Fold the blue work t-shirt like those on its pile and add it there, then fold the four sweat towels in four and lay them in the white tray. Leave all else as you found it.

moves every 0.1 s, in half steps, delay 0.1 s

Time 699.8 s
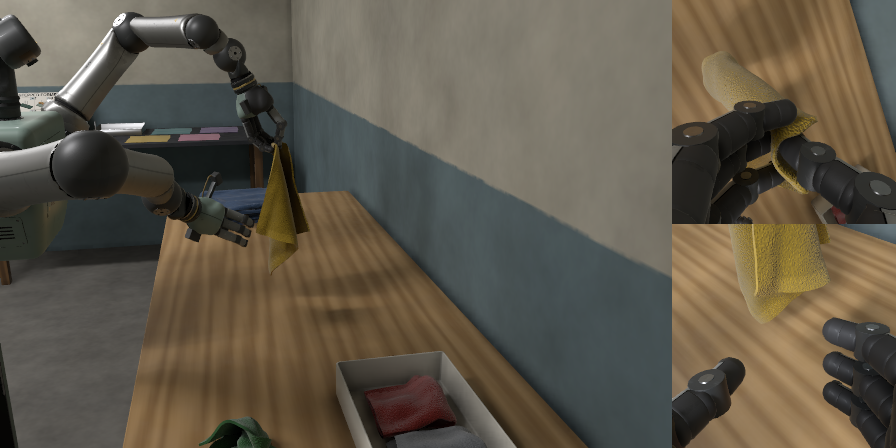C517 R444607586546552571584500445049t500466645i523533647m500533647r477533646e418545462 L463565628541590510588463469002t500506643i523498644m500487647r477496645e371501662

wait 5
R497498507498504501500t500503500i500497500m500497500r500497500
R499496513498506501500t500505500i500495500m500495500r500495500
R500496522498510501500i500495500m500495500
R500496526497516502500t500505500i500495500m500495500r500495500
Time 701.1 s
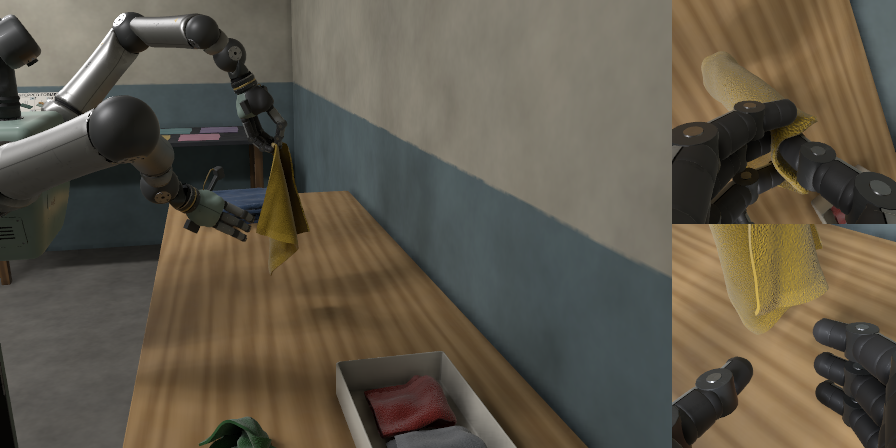C517 R445606594556556562574501433038t500471645i523527647m500527647r477528647e425534482 L463565628541590510588463469002t500506643i523498644m500487647r477496645e371501662

R505498533497526502500t500509498i500495499m500495499r500495499e499450620
R506500532497524502500t500501500i500499500m500499500r500499500e492462613
R507498529495524503500
R507498526498526504500
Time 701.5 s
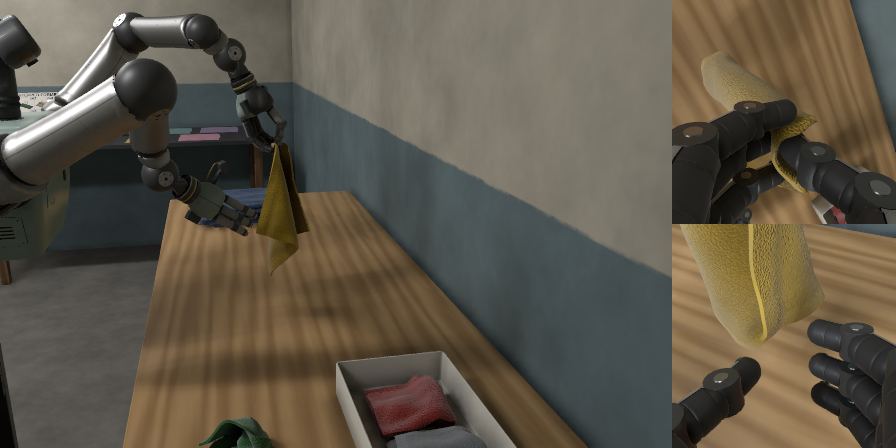C517 R447605601565558549561500420029t500476644i523523646m500523646r477524646e425522508 L463565629541590510588463469002t500506643i523498644m500487647r477496645e371501662

R509502525499526503500
R508506523498524501500i500501500
R510514522497524502500e475490583
R514520522498524501500e471488581
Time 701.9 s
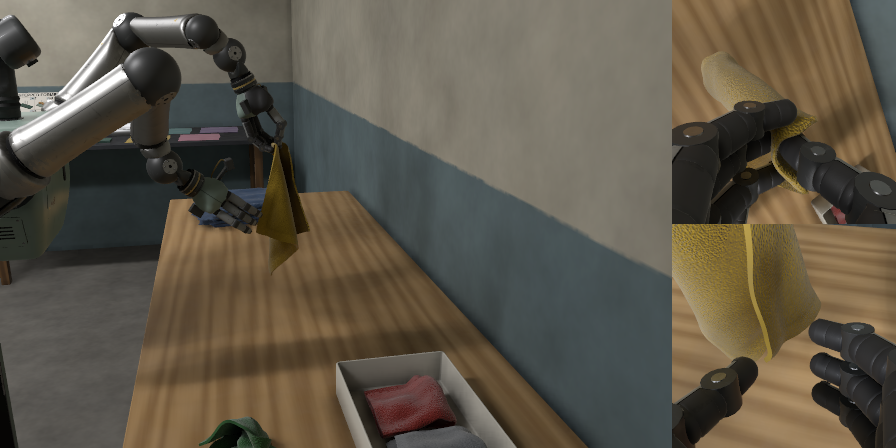C517 R449606607571561536545500411033t500474644i523524646m500524646r477525646e422519527 L463565629541590510588463469002t500506643i523498644m500487647r477496645e371501662

R523522516498514501500e487502549
R526524511
R525522505500500500500
R518518502
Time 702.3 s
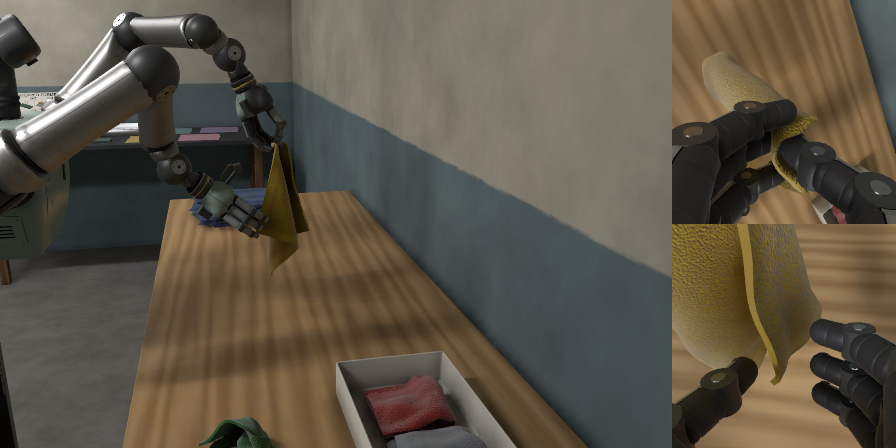C517 R454610611574562527534499406033t500474645i523525646m500524646r477525646e419519538 L463565629542590510588463469002t500506643i523498644m500487647r477496645e371500662

R508510502
hold
hold
hold
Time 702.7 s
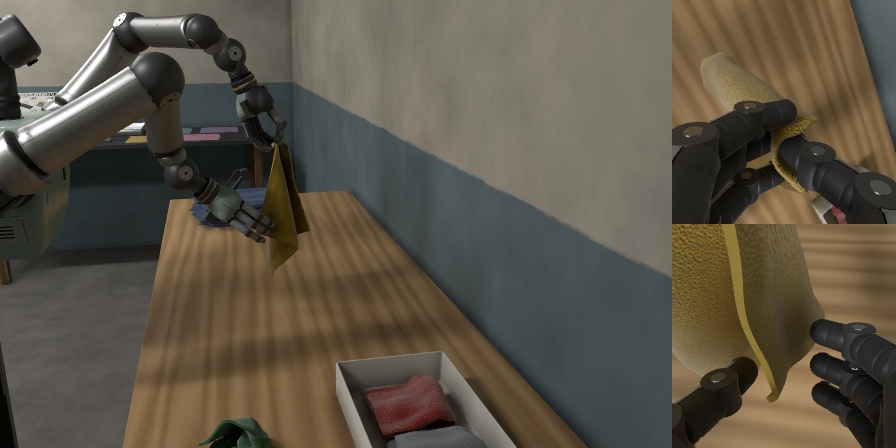C517 R457613611574562527535499406033t500474645i523525646m500524646r477525646e421522538 L463565629541590510588463469002t500506643i523498644m500487647r477496645e371500662

hold
hold
hold
hold
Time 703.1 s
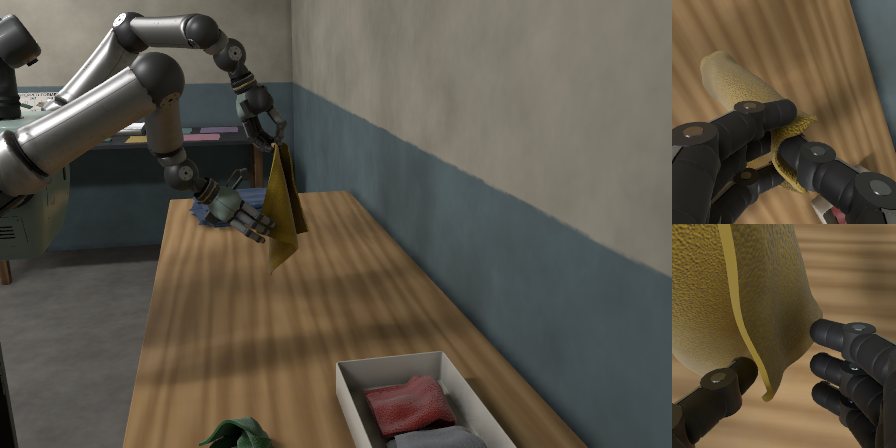C517 R457613611574562527535499406033t500474645i523525646m500524646r477525646e421522538 L463565629541590510588463469002t500506643i523498644m500487647r477496645e371500662

hold
hold
hold
hold
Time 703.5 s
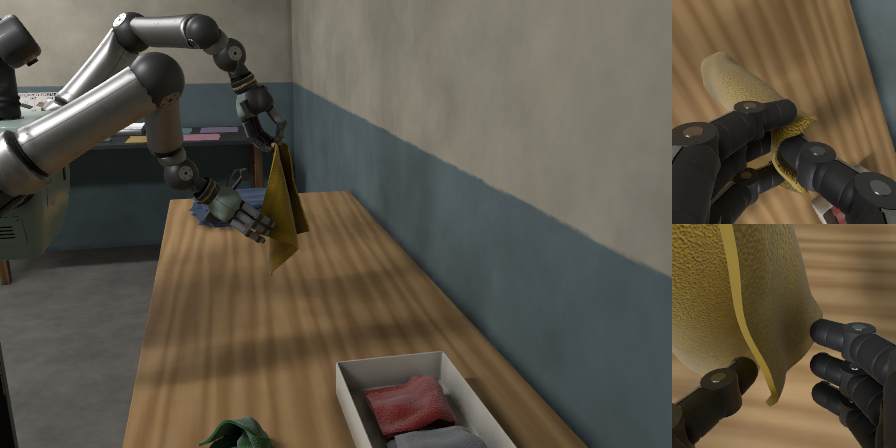C517 R457613611574562527535499406033t500474645i523525646m500524646r477525646e421522538 L463565629541590510588463469002t500506643i523498644m500487647r477496645e371500662

hold
hold
hold
hold
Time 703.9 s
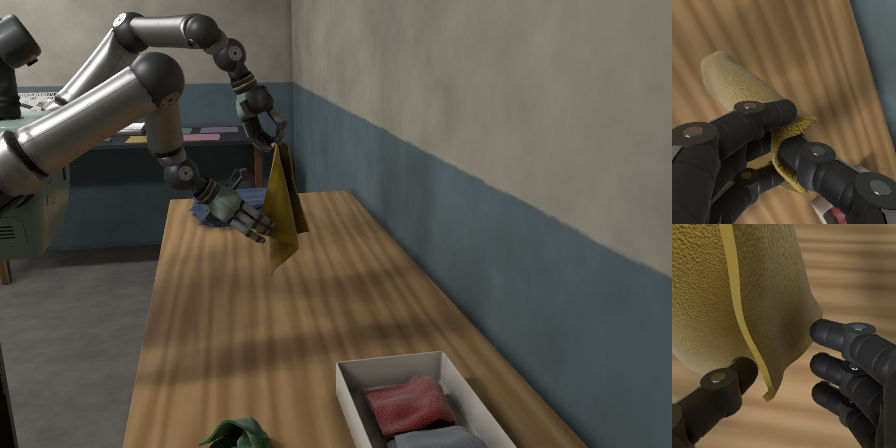C517 R457613611574562527535499406033t500474645i523525646m500524646r477525646e421522538 L463565629541590510588463469002t500506643i523498644m500487647r477496645e371500662

hold
hold
R498500501t500503500i500496500m500497500r500497500
R498500504t500501500i500499500m500499500r500499500
R496500505t500506498i500497499m500497499r500497499
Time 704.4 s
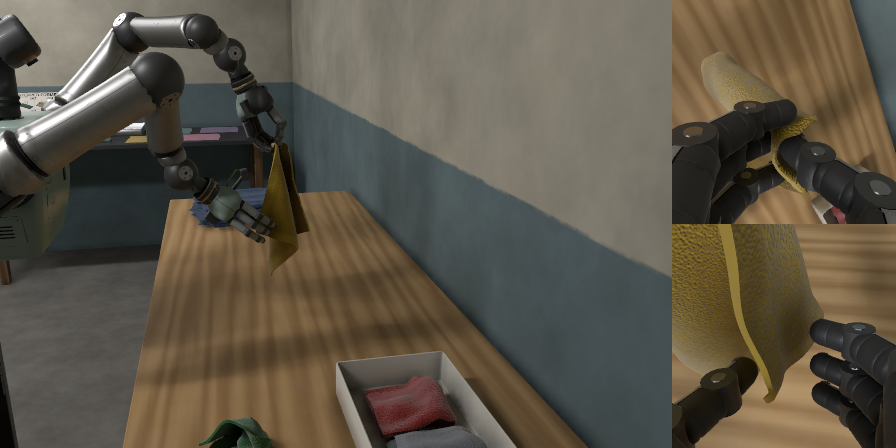C517 R457613611574562527535499406032t500474645i523524646m500524646r477525646e420522538 L463565629541590510588463469002t500506643i523498644m500487647r477496645e371500662

R495498503t500501500i500498500m500498500r500498500
R497498502t500503500i500496500m500496500r500496500
R497500502
Rt500503501i500496500m500496500r500496500
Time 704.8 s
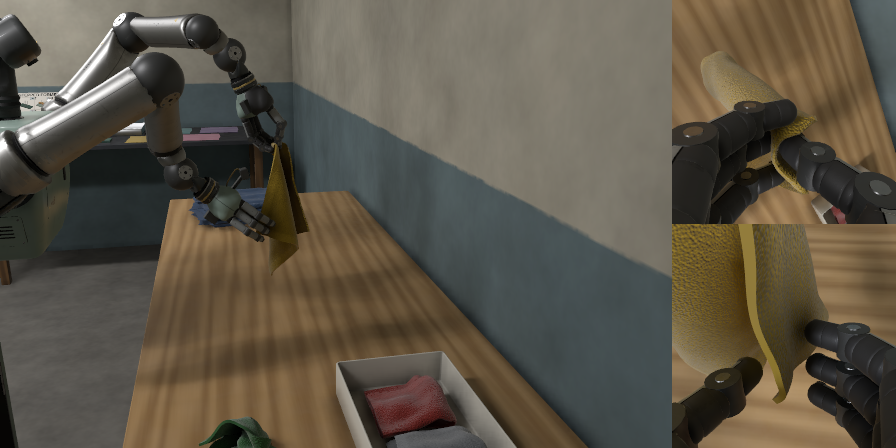C517 R457613612574562527535499406026t500477644i523521646m500521646r477522646e420522539 L463565629541590510588463469002t500506643i523498644m500487647r477496645e371500662

Rt500503500i500496500m500496500r500496500
Rt500504500i500496500m500496500r500496500
Rt500504500i500496500m500496500r500496500
Ri500496500m500496500r500496500
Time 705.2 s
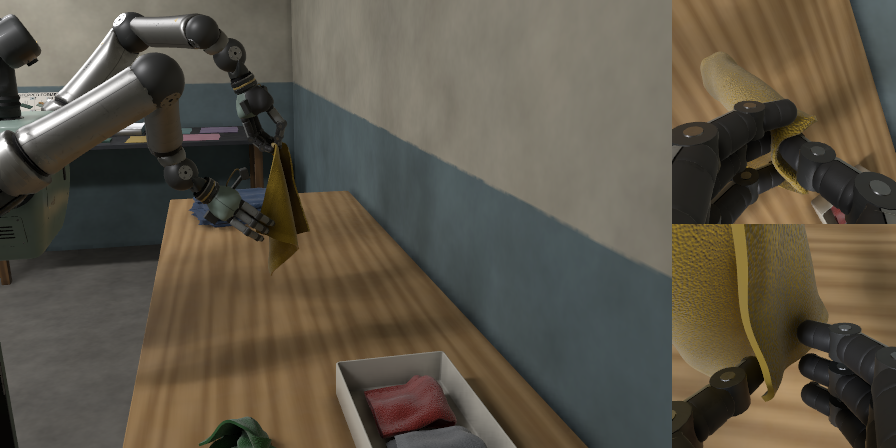C517 R456613613574562527535499406019t500480644i523517646m500517646r477517646e420522540 L463565629541590510588463469002t500506643i523498644m500487647r477496645e371500662

Rt500504500i500496500m500496500r500496500
Rt500504500i500496500m500496500r500496500
Rt500504500i500496500m500496500r500496500
Rt500504500i500496500m500496500r500496500
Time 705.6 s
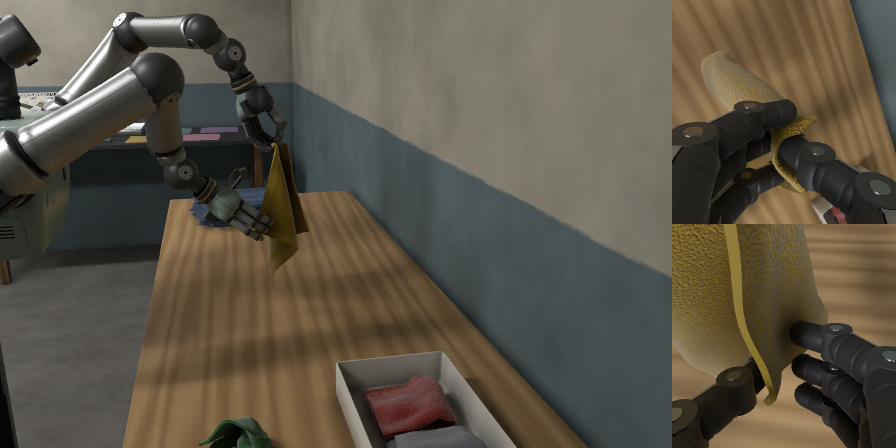C517 R456613613574562527535499406010t500484644i523512646m500512646r477513646e420522540 L463565629541590510588463469002t500506643i523498644m500487647r477496645e371500662

Rt500504500i500496500m500496500r500496500
Rt500504500i500495500m500496500r500496500
Rt500504500i500495500m500495500r500496500
Rt500504500i500495500m500495500r500496500
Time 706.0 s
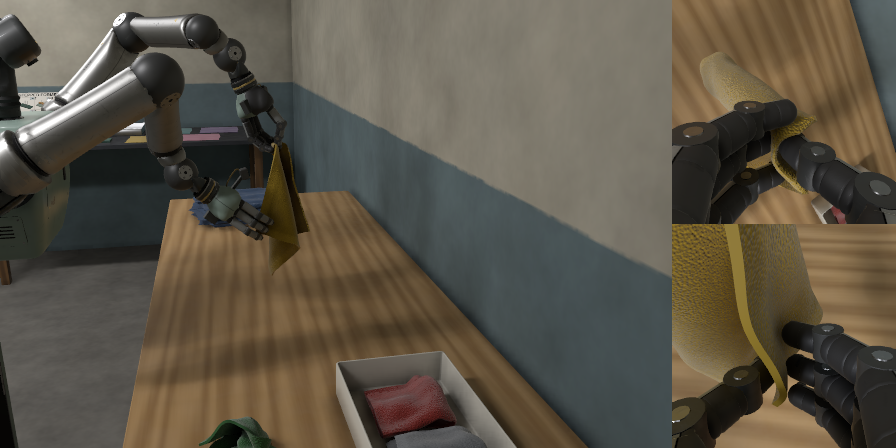C517 R456613613574562527535499406003t500488645i523508647m500508647r477508646e420522540 L463565629541590510588463469002t500506643i523498644m500487647r477496645e371500662

Rt500505500i500495500m500494500r500495500
Rt500506499i500495500m500493499r500495500
Rt500502499m500497499r500495500
Rt500509496i500497499m500492497r500498499
